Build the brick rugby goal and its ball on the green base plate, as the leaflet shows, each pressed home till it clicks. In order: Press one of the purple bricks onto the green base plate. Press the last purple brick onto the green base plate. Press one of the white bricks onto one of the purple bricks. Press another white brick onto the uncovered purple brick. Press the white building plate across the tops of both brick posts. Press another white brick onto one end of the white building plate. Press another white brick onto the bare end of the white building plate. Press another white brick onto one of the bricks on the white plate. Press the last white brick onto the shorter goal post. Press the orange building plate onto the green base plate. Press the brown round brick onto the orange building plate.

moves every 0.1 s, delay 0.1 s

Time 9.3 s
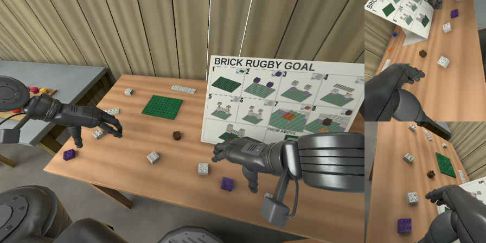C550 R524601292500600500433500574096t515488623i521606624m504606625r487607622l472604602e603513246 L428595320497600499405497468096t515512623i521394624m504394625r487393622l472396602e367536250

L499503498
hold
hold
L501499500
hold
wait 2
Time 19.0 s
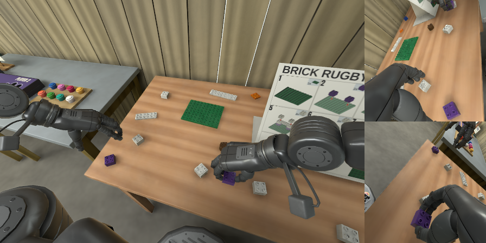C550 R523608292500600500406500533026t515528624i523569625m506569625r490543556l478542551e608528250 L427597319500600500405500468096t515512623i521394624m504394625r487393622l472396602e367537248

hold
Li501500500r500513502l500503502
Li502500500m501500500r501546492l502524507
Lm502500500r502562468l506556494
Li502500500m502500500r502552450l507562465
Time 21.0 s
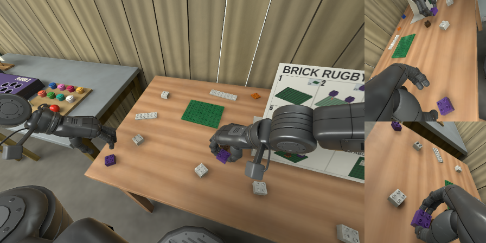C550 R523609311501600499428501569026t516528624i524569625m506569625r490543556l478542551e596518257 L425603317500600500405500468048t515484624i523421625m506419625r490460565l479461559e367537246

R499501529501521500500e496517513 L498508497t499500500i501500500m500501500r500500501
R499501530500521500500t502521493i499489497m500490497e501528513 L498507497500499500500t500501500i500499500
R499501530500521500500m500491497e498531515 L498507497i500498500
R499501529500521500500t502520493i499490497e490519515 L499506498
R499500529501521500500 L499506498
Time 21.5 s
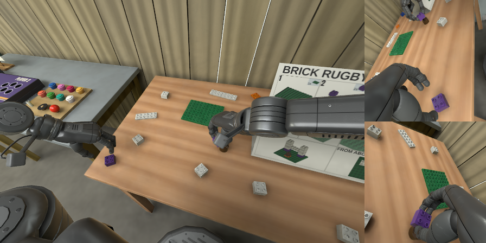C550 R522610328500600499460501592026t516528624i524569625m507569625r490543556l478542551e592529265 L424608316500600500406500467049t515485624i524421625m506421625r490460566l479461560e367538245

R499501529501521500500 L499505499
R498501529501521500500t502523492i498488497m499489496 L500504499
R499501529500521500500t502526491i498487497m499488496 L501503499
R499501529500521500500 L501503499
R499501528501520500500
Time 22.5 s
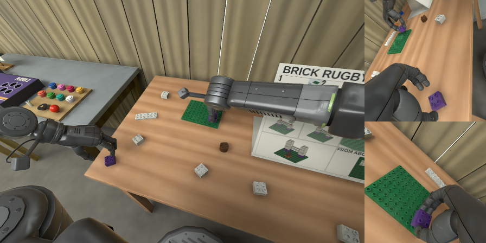C550 R521613355500600499531501595026t516528624i523569625m506569625r490543556l478542551e571547279 L424611316500600500406500467049t515485624i524421625m506421625r490460566l479461560e367538245

R500508507501509500500t501521493i499489497e489521504
R500507502e493516503
R501505500501502499500t501520494e497510501
R501502499
R501500499500500500500
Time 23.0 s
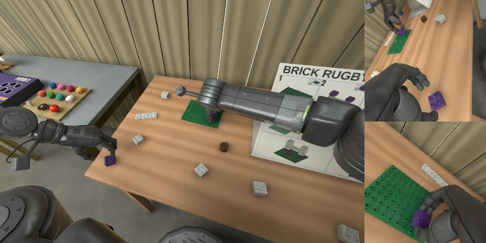C550 R521616357500600500539500592026t516528624i523569625m506569625r490543556l478542551e569553280 L424610316500600500406500467049t515485624i524421625m506421625r490460566l479461560e367538245

hold
hold
R501500500
R501501500e499506500
R501501500e500510499
R501501500501499500500e501510499
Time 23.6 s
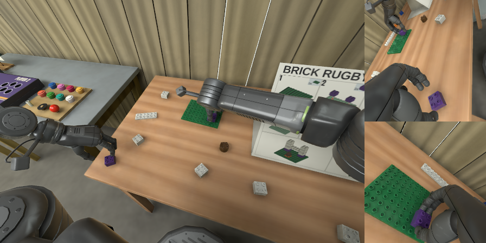C550 R521617357500600500539500592026t516528624i523569625m506569625r490543556l478542551e569556280 L424610316500600500406500467049t515485624i524421625m506421625r490460566l479461560e367538245

R501501500e500509499
R501502499t502520494i499490498m499491497e499509500
R501501499e499509500
R501502499e499510500
R500502499e498509500
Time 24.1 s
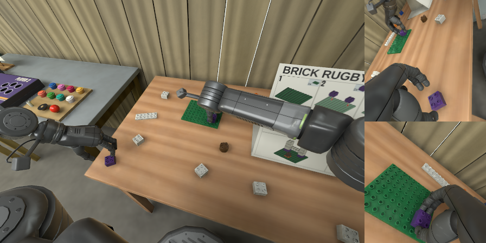C550 R521618358500600501538499592026t516528624i523569625m506569625r490543556l478542551e570560280 L424611316500600500406500467049t515485624i524421625m506421625r490460566l479461560e367538245

R500504499t502523492i499488497m500489496e497510500
R500506499t504535485i498482494m500483493l501500501e497511499
R501508499t505538482i498480493m500481492e496514500
R501511499t505539482i498479493m499480492e496515500
R500511499e496513500
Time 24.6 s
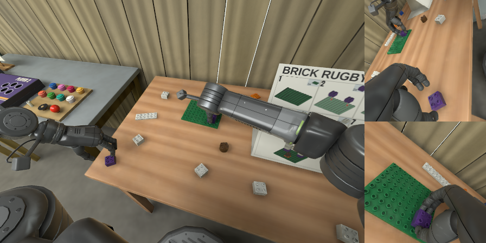C550 R521620358500600501538499592025t516528624i523568625m507568625r490543556l478542551e570565280 L424611316500600500406500467049t515485624i524421625m506421625r490460566l479461560e367538246

R500511499499500500500
hold
hold
R501505499 L504507503
R501500499t503531488i498484496m500485495 L506514505500501500500
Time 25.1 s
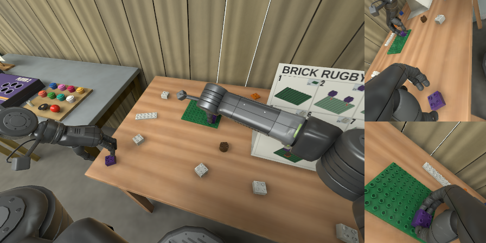C549 R521620359500600502538498592025t515528624i524568625m506568625r490543556l478542551e569567280 L424611316500600500406500467049t515485624i524421625m506421625r490460566l479461560e367538246

R500499500t501511497i499494499m500494498 L505519505500502500500
Rt500499500i500501500m499500500 L503519502t500497500i500503500m500502500
Rt500499500m499501500 L501516500501501501500t500495500i500502500r500500499
Rt500499500i500502500m500502500 L501512499t501482497i499509499m500508498r500500498l500500498
Rt500499500i500502500m500502500 L501506499t500499500i500501500m501500500r501500500l499500500
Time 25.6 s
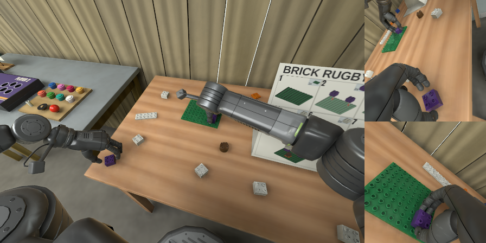C550 R521619358500600501538499592030t515526624i524570625m505570625r490543556l478542551e569566279 L425620317500600500405500469044t515482624i524423625m506423625r490460566l479461560e366540252

Rt500493500i500505500m500505500r500499501l500499501 L501501499500500500500t501487498i500508499m500507499r500500499l500500499
R501499499t500492500i500505500m500505500r500500503l500498504 L500499499t499508501i501498500m500499501r500500501l500500501
Rt500494500i500503500m501503500r500499504l500499503 Lt500501501i500502501m500501501
Rt500498500i500499500m501499500r501497504l501498504 Lt499504501i500499501m500503501
Rr500498505l501499504 L501499499t500501500i500499500
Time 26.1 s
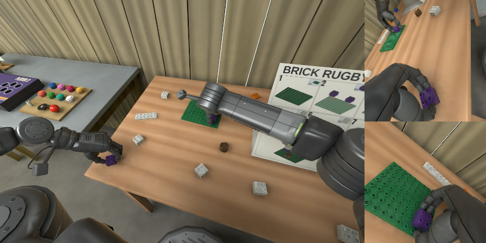C550 R521620358500600501538499592042t515519624i524576626m506576625r490543560l478540554e569566279 L425621317500600500405500469036t515477624i524427626m506426625r490460566l478461559e366540252

Rt500501500i500499500m500499500r500500503l501499504 Lm500505500
Rr500501503 Lt500498500i500502500m500501500
Rr500500502l500500502 Lt501483496i499510498m500506497r500500499l501500499
Rr500499502 Lt500499500i500502500m500502500r500500501l501500500
Li500504500m500500501
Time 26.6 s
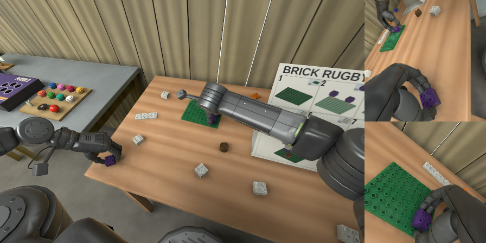C550 R521620358500600501538499592040t515519624i524574625m506574625r490541565l479539559e569566279 L425621317500600500405500469028t515474624i523431625m506431625r490460566l479461559e366540252

Lt501488497i500506499m500506498r500500499l500500499
Lt503470490i499514496m499513494r500500497l500500498
Rt500497500i500503500m500503500 Lt505459482i498518494m499519491
R501495499t500495500i500505500m500505500 Lt504462484m499518493r500500497l501500497
R501490499500498500500i500504500 Li497518494r500500497
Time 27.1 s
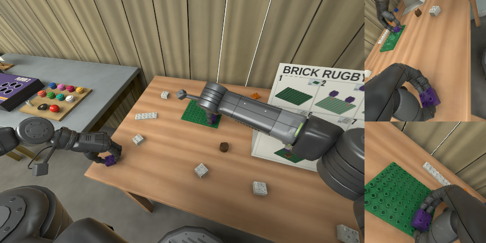C550 R521620358500600501538499592040t515519624i524575625m506575625r490540566l478539559e569566279 L425621317500600500405500469026t515473624i524432625m506433624r490460564l479461558e366540252

R502485496500494500500 Lt504466486m500517494l501499498
R503483492500489500500t500499500 Lt503470489i498515496m500515494r500500497l500500498
R506484486500485500500 Lt502476492i499512497m500512496l500500498
R508487480500481500500 L501497499t501480494i500509498m499510497r500500497l500500498
R510490474500479500500 L501489500t501484495i499507498m500508497r500499497l500499498
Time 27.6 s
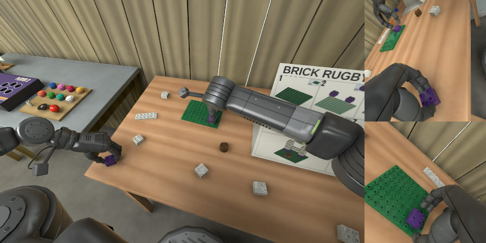C550 R522613354501600501522499597049t515515624i524578625m506579625r490540566l478539559e579563276 L425621317500600500405500469026t515473624i523432625m506432625r490460560l479461554e367540252

R512493471500479500500e536495483 L504479502500499500500t501487497i499506499m500506498l500499498
R512495470499480501500 L514474509500496500500t501489498
R512497470499480501500 L527475517500494500500t501485496i499508498m500508497r499499499l500499499
R512498470500479500500 L538483526500491500500t501480494i499510497m499510496
R512499470500479500500 L544492531500488500500r500499499l500499499
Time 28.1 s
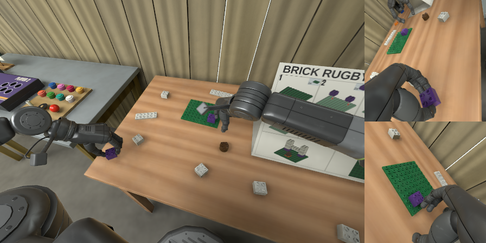C550 R528610340500600501486499599049t515515624i524578625m506579625r490540566l478539559e596562266 L432611322500600500407500464027t515474624i523432625m506432625r490459557l478459552e367538259

R512498470499479500500 L548498532500485500500t502478494i499510498m499511497r500498499e505509556
R512498470499480500500 L548499531500483500500t502476493i499511497m500512496e508518556
R512497470500480500500 L548499532501480500500t502476492i499512497
R512498469500479500500 L548500532501479500500t502478493i499512497
R512497469499479500500 L548499533501478499500t502480494i499510497m500511496
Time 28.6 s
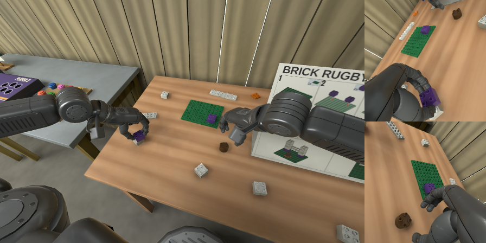C550 R533609324500600501451499587049t515515624i524578625m506579625r490540566l478539559e609561253 L456611338499600499421499439026t515473624i524432625m506432625r490457556l478458551e372547288

R512498469499479501500 L548499533501478499500t502482495i499509498m500510497
R512498470499479501500 L547499533501479500500t501483496i499508498m499509497
R512498469500479500500 L547500532501480501500t501484496
R512497469500479500500e513497479 L547500532501483501500t501485496i499507498m499508497e550525549
R512498469500480500500 L546501531501486500500t501486496
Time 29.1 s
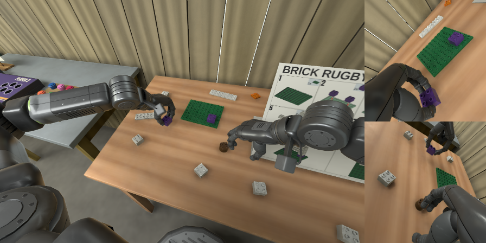C550 R538608309500600501423499564049t515515624i524578625m506579625r490540566l478539559e617561241 L480611354500600499447500415027t515474624i524432625m506432625r490457556l478458551e393563315

R512498470500479500500 L543502529501489500500t501487497i499506499m500507498
R511499471499479500500 L536506524500492501500
R510499473499479500500 L525510517501495501500t501483495i499508498m500508497
R509500475500480500500 L513513509501497500500t501484496
R507501479500482500500 L504509503t501485496i500507498
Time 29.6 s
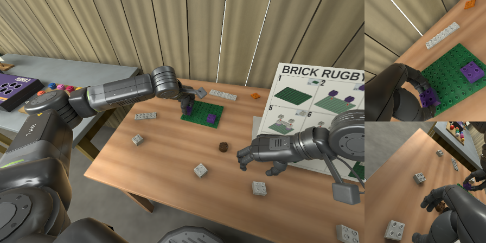C550 R543608294499600500405499532049t515515624i524578625m506579625r490540566l478539559e620563232 L498615367499600500461500408027t515474624i523432625m506432625r490457556l478458551e411570326

R506502483500486500500
R504504489500491500500
R502506494 Lt501484495i499507498
R501504497
L500499499
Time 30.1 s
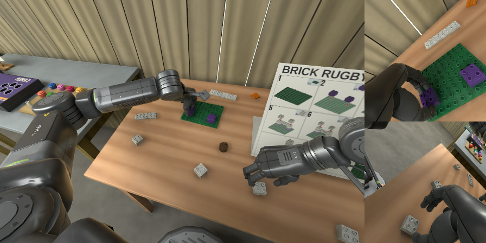C550 R546610288499600500401499515049t515515624i524578625m506579625r490540566l478539559e621564230 L498616367500600500461500408027t515474624i524432625m506432625r490457556l478458551e411571326

Lt501480494i499509498m500510496
Lt502476492i499511497m500512495
Lt502474492i499512497m500513495
hold
hold
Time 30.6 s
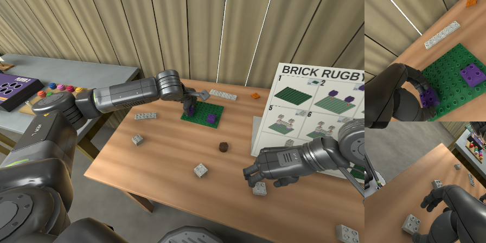C550 R546611288499600500401499515049t515515624i524578625m506579625r490540566l478539559e621564229 L498616367500600500461500408026t515474624i524432625m507433625r490457556l478458551e411571326

Lt502476493i498511498m499512496
L499498498t502479494i498509498m499510496
Lt502481495i498508498m499510497
Lt501485496i499507498m499508497
Lt501487497i500506499m499507498
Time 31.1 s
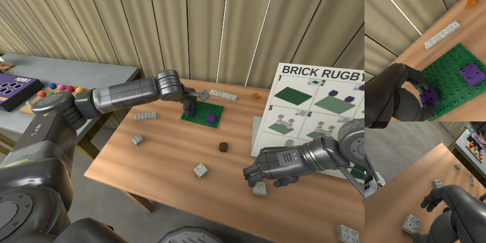C550 R546611288499600500401499515049t515515624i524578625m506579625r490540566l478539559e621564229 L498616367500600500461500408026t516474624i523432626m507432625r490457556l478458551e411570326

Lt501488497i500505499m500506498
L500500500500501500500t501489498m500506498
L500501500500502499500
L499502500t500490498
L499502500500501499500i499504499m499505498
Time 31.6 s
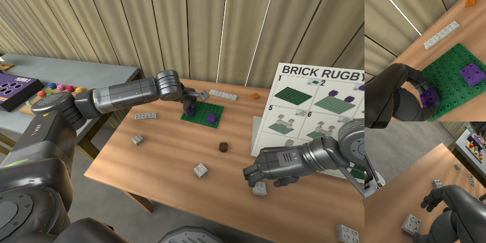C550 R546611288499600500401499515049t515515624i524578625m506579625r490540566l478539559e621564229 L498617367501600500460500409027t516474625i524432626m507432625r490457556l478458551e410571326

L500502500500501499500
L500502499t501491498
L500501499t501490498
L500501499t501488497i500505499
L500502499m500506498
